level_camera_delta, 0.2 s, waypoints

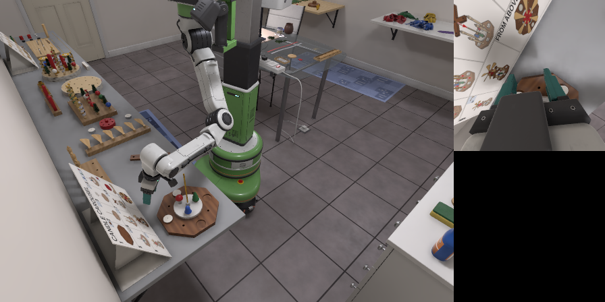R -306 855 707, -24 97 3, 13 1 99, 58. Base. Camera 1718, 0 66 75, 100 -1 0

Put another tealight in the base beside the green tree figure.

R451489544500499500500 B500500500
